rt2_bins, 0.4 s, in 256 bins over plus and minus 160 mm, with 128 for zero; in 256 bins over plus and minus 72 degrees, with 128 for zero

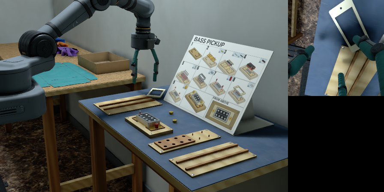R 631 193 73, -5 0 -100, 87 -50 -4, 100. Base. Camera -88 -1172 493, 45 84 -31, 88 -47 -1

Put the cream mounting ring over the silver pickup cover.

0 163 117 122 128 128 110 52 128 128 128
